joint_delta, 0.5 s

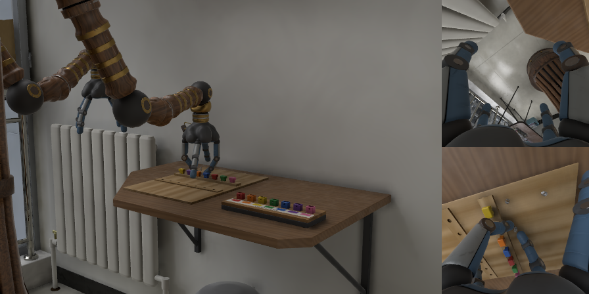R joints 34 21 -38 82 13 -98 74, 669 -309 27, 0 0 -100, 34 -94 0, 16, tips 0 -18 179, 146 0 157, 0 18 179, -145 0 158. L joints -68 29 66 107 -29 -116 81, 591 85 175, 0 0 -100, 0 -100 0, 195, tips 0 110 179, 110 0 179, 0 -110 179, -110 0 179. Torso joints 519. Camera -939 -1260 432, 87 47 -17, 48 -88 0

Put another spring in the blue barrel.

R500500500499500501499484t500510500i501500500m500491500r500500500
